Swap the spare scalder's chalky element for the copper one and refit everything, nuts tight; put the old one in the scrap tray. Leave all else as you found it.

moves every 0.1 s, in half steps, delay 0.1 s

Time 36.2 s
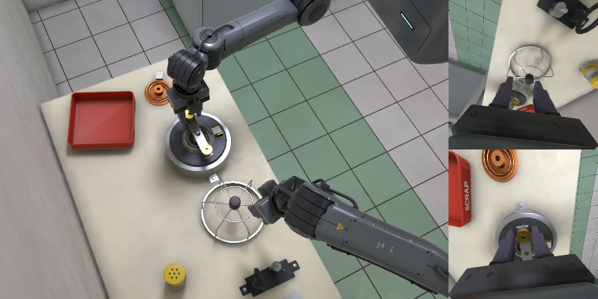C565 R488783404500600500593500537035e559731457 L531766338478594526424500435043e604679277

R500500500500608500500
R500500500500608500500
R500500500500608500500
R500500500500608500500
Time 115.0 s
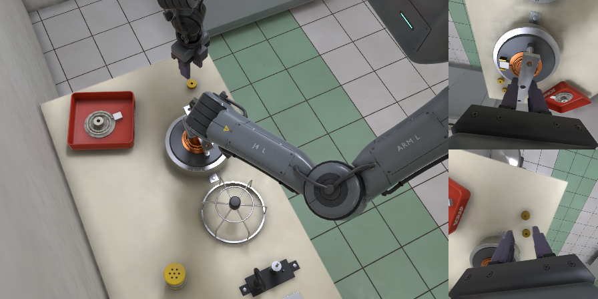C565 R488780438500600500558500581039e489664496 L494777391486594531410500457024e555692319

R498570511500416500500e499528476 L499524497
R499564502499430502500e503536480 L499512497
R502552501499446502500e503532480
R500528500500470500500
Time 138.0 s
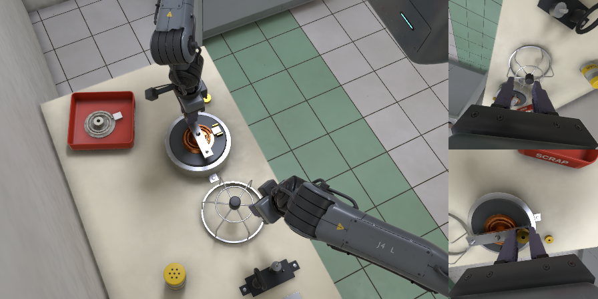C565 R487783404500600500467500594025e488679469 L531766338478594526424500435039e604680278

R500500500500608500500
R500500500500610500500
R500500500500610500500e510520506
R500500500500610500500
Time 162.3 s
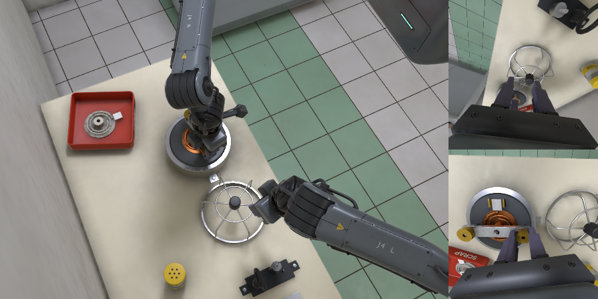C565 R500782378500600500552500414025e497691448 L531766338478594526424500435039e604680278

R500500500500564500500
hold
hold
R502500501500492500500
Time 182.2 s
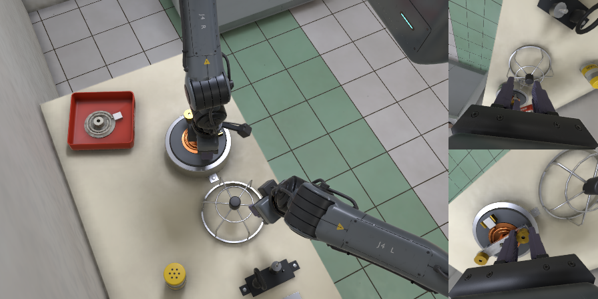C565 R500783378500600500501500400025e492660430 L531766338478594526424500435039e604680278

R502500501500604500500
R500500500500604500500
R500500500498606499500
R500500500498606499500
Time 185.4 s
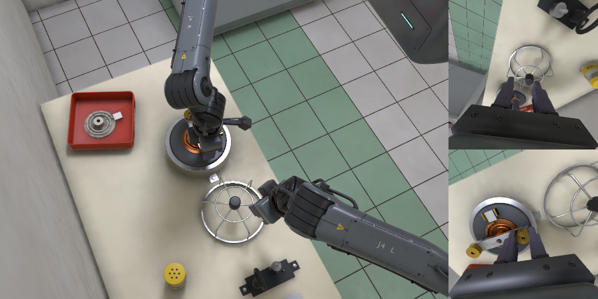C565 R500783378500600500528500404026e499694448 L531766338478594526424500435039e604680278

R500502500500520500500
R500502500500538500500
R500502500500546500500
R500500500500546500500e514522504
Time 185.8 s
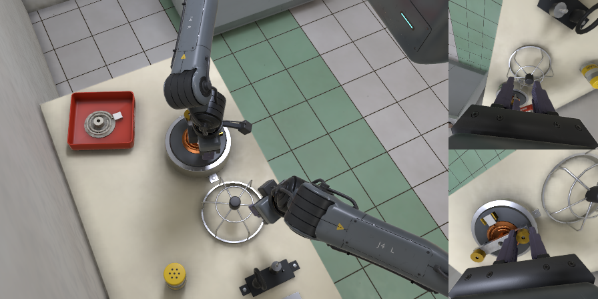C565 R500783378500600500511500401027e499695448 L531766338478594526424500435039e604680278

R499502497498542499510e537552509
R498502499498530499507e542552507
R500504500
hold
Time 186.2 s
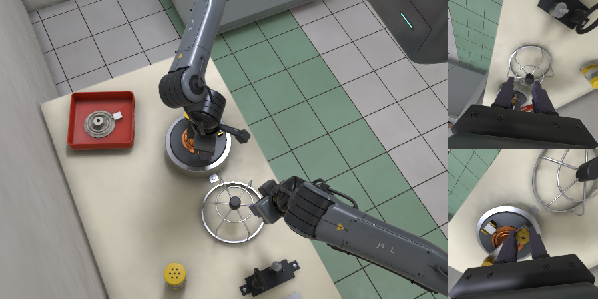C565 R500783378500600500486500401027e505703450 L531766338478594526424500435039e604680278

hold
hold
hold
R500496500500470500500e485484498
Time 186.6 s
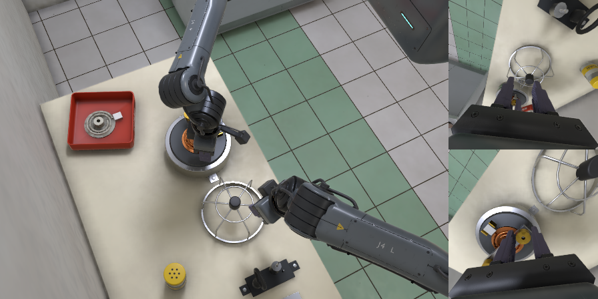C565 R500784378500600500485500401034e506703450 L531766338478594526424500435039e604680278

R501496498500426500500e466460493
R498498499500404500500e457442490
R499500502500400500500e464446490
R501500503500430500500
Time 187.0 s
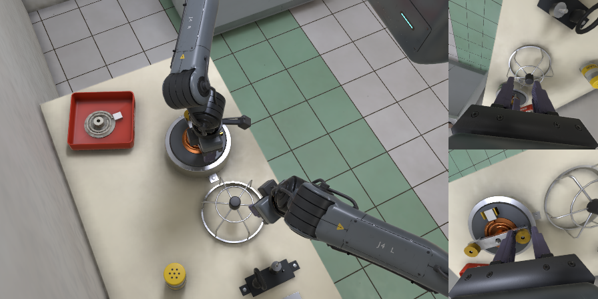C565 R499783378500600500540500408034e500696449 L531766338478594526424500435039e604680278

R502500501500472500500
R500500500500494500500
R498498499500500500465
hold
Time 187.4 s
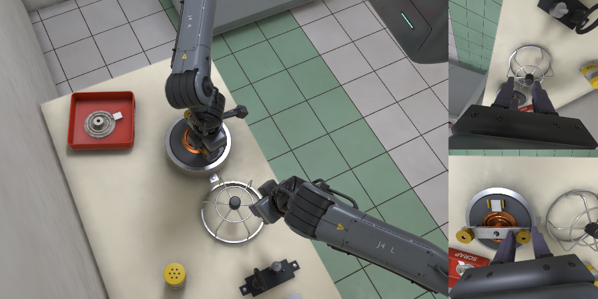C565 R500783378500600500559500420034e498692448 L531766338478594526424500435039e604680278

hold
hold
hold
hold
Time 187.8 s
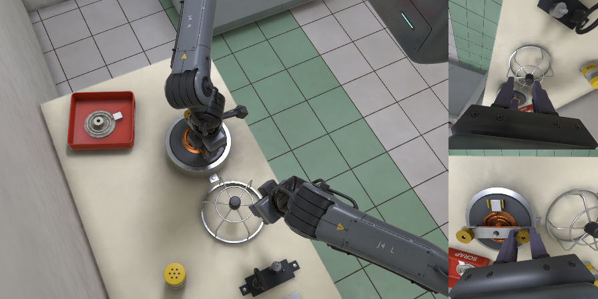C565 R500783378500600500559500419027e498692448 L531766338478594526424500435039e604680278

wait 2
R500500500500528500500
R500500500500554500500
R500500500500562500500
R500502500500558500500
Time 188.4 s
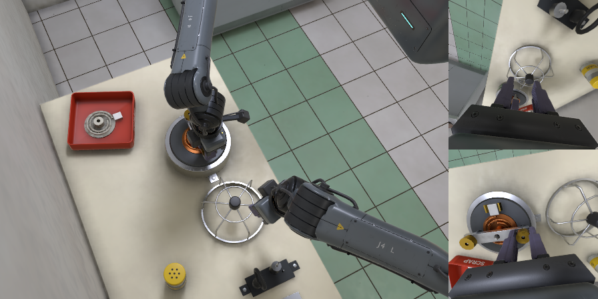C565 R500783378500600500541500409026e499694448 L531766338478594526424500435039e604680278

R500502500500540500500
hold
hold
R500502500500504500510
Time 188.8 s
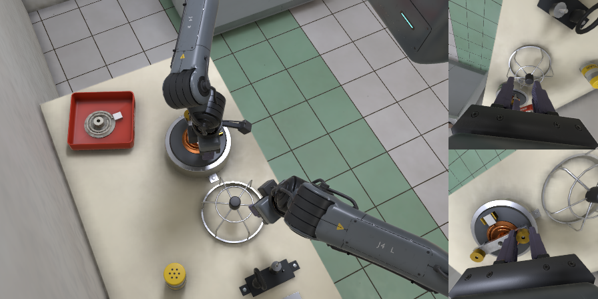C565 R500783378500600500516500401026e500696449 L531766338478594526424500435039e604680278

R500500500500504500505
R500500500500502500500
hold
hold
hold
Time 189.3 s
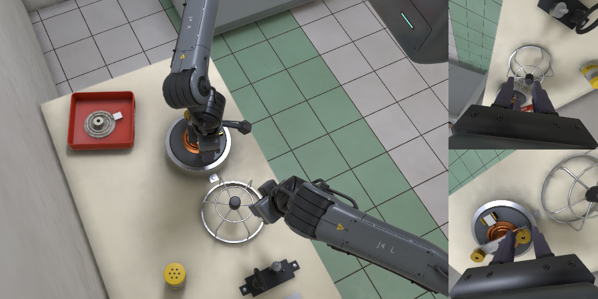C565 R500783378500600500515500401036e500696449 L531766338478594526424500435039e604680278

R500500500500500500508
hold
hold
hold
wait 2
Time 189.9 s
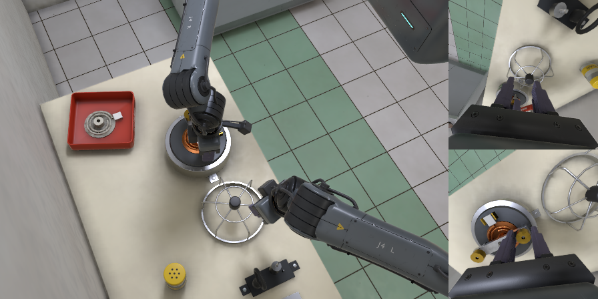C565 R500783378500600500515500401040e500696449 L531766338478594526424500435039e604680278

R500498500
R500484500e491488499
R499468502e480474502 L497502501500498500507
R494456506498500503500e470462510 L480506506500486500500
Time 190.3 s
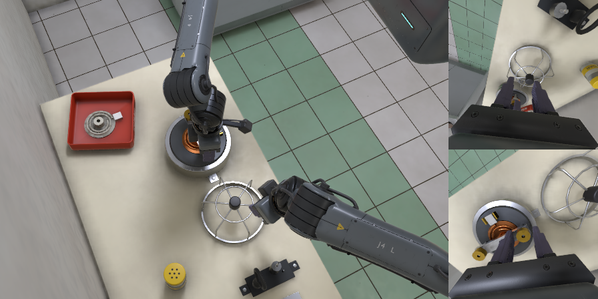C565 R500781378500600500515500401039e499695449 L531766338478594526424500435039e604680278

R488450516496500507500e465450523 L462514516498470499500e466516514
R474454543494502510500e463450552 L443526524498454499500
R461464567493502512500e470464583 L435534526500442500500
R456476583494500513500 L452538520502448501500
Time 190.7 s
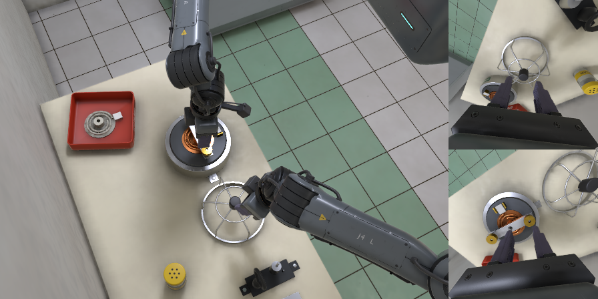C565 R495771385493600496514497401039e492685455 L521771342472594518444500417046e597684281

R454486582493500512500 L473534509501460503500
R454490582493500512500 L490522501499478502500
R452490586493500512500
R451490583494500510500 L498500499
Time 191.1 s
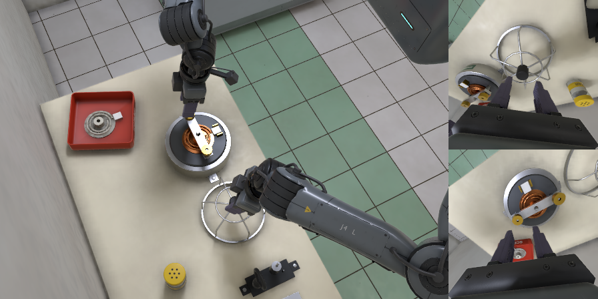C565 R485767404484598491515493401039e490681478 L516777344468594511467500406046e593691287

R451492583494500510500
R453490584493498512500
R453490584493500512500
R458490573494500510500
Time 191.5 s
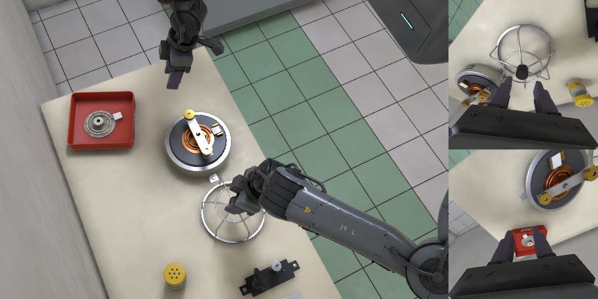C565 R474765422476596485516489402039e495676501 L516777344468594511466500406046e593691287

R467492557495500509500
R482496533
R493500512499500502500
hold
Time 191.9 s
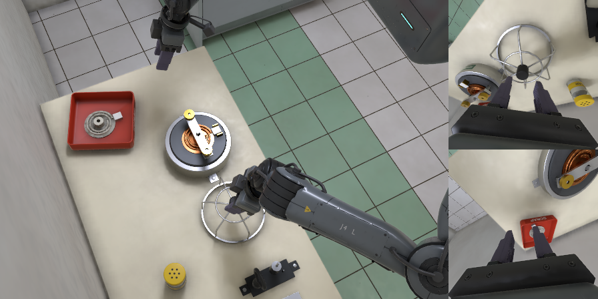C565 R468763433471594483516487402039e501672514 L516777344468594511466500406046e593691287

hold
hold
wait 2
L501520506
L502540508
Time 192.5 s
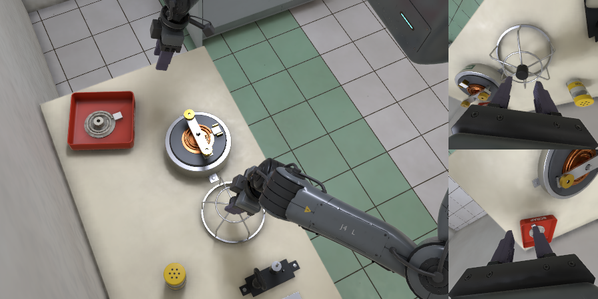C565 R468764433471594483516487402039e501672514 L516777344468594511466500406046e593691287

L502544508
L501536503
L500522500
hold
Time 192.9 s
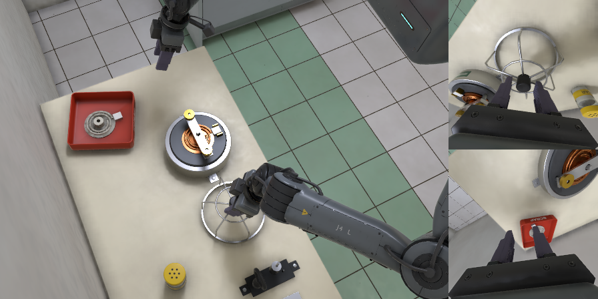C565 R468764433471594483516487402039e501672514 L516786345468594511466500406046e593695289

hold
L500502500500500500460
L500502500500500500460
L500502500500500500460
hold
L501502498497500501463
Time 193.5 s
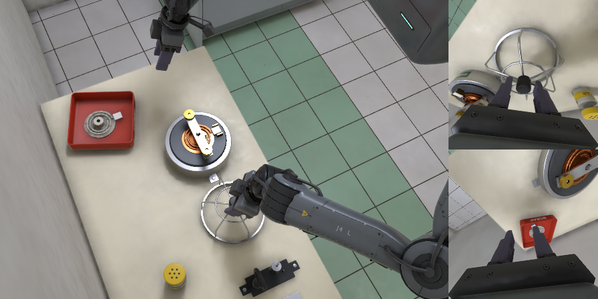C565 R468764433471594483516487402039e501672514 L516786345468594512466501406037e593695289

hold
hold
hold
L500482500
L500460500
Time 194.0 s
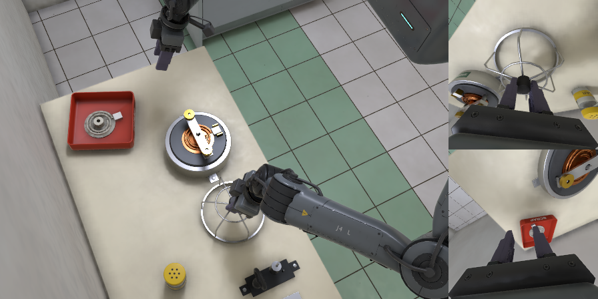C565 R468764433471594483516487402039e501672514 L516786345468594512466500406027e593695289

L498440499
L500430500e493470484
L498414499e488462481
L496402502e482462484
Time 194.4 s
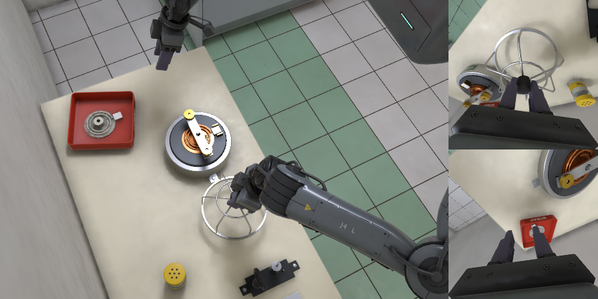C565 R468764433471594483516487402039e501671514 L517774345468594511466499406027e592691287

L487410525e461474499
L473430551501500498500e436486519
L461460575e423502542
L453486588e417512559
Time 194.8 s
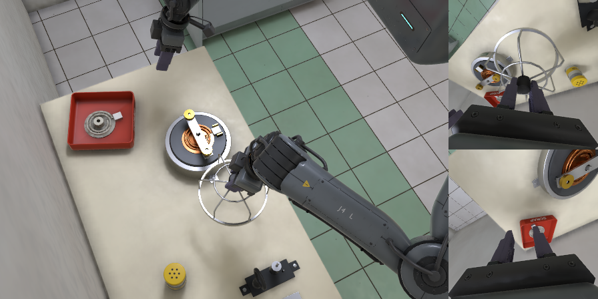C565 R468764433471594483516487402039e501672514 L514756350468594511466500406027e584685287

L453498595e412502563
L451498594e412488566
L451498592e423492572
L452502593e434502577
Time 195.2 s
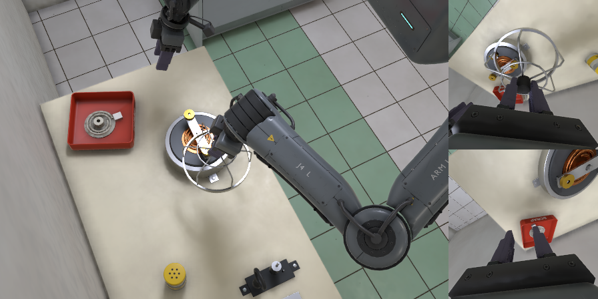C565 R468764433471594483516487402039e501671514 L503754370468594511466500406027e565685301

L456518586e448510576
L463534571e465516568
L478550543e488520542
L493560515e512532519
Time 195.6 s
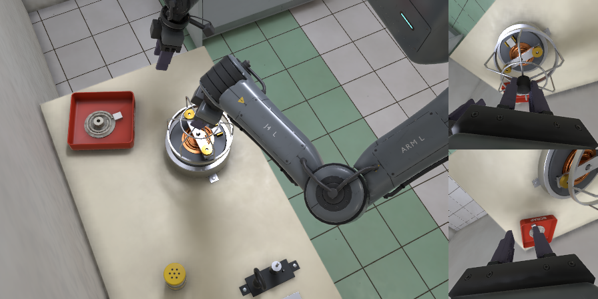C565 R468764433471594483516487402039e501672514 L493758389468594511466500406027e553687318

L500556500e519534507
L501550498e515524502
L501540498
L501530498
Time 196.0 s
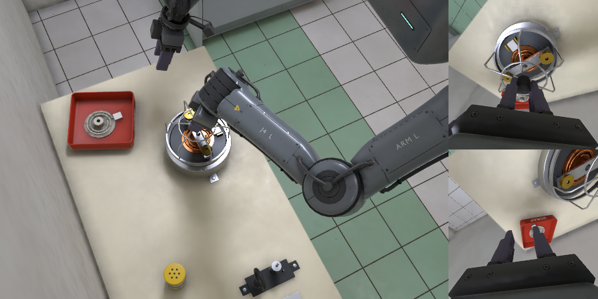C565 R468764433471594483516487402039e501672514 L492771391468594511466500406027e555693321

L501518498
hold
hold
hold
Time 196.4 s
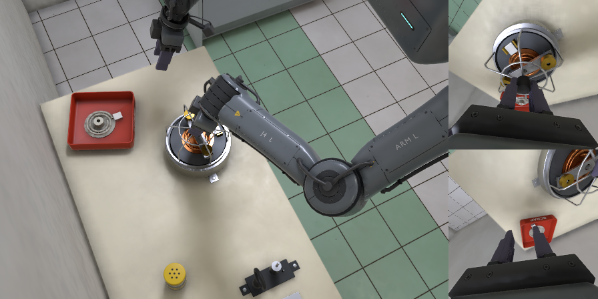C565 R468764433471594483516487402039e501671514 L492775391468594512466500406027e556694322

L501502498500500500510
L501500498500500500522
hold
hold
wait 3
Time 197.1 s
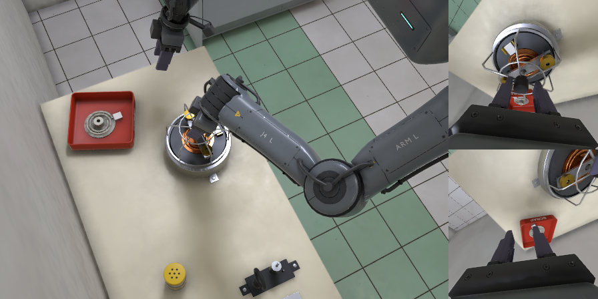C565 R468764433471594483516487402039e501671514 L492774391468594511466500406049e556694321

L502498501
L502484501
L500466500
L499450497
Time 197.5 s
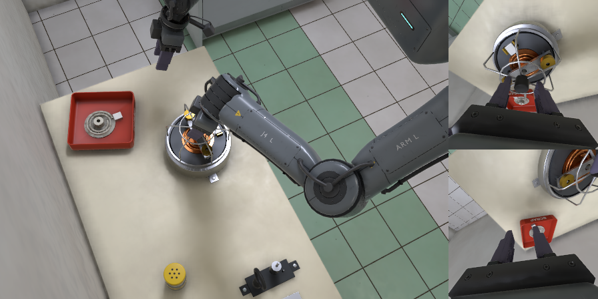C565 R468764433471594483516487402039e501672514 L493773391468594512466500406049e556694321

L504440493
L522436476
L541436457e509462444
L559456438e521456428
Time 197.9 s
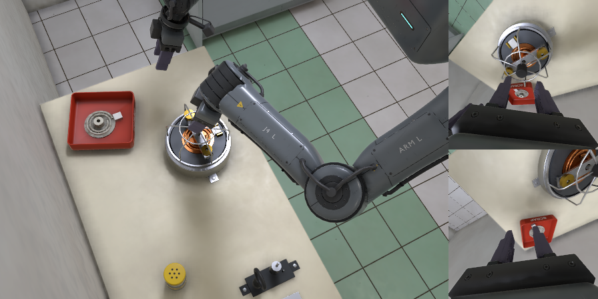C565 R468764433471594483516487402039e501671514 L495760389468594512466500406049e555691317

L569476430e537458417
L576488427e549460417
L570488428e559470424
L559490438e559484438
